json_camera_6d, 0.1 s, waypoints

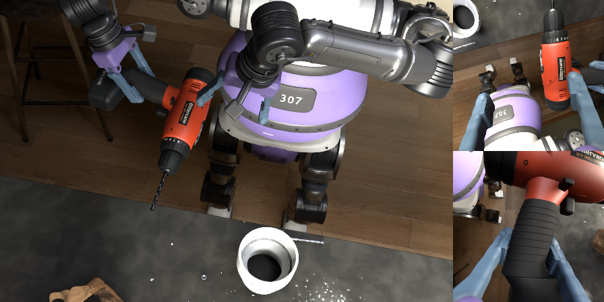R -173 -132 1023, 37 62 69, -35 78 -51, 41. L 12 -79 888, -28 40 87, -95 -26 -18, 100. Camera 1104, 6 -55 -83
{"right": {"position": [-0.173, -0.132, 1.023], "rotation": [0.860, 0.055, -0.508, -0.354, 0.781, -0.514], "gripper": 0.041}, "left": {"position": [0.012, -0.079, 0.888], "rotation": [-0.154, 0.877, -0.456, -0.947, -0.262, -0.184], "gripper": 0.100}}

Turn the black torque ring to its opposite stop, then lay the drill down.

{"right": {"position": [-0.147, -0.158, 1.030], "rotation": [0.875, -0.043, -0.483, -0.263, 0.795, -0.547], "gripper": 0.001}, "left": {"position": [0.001, -0.082, 0.892], "rotation": [-0.154, 0.889, -0.432, -0.930, -0.277, -0.240], "gripper": 0.100}}
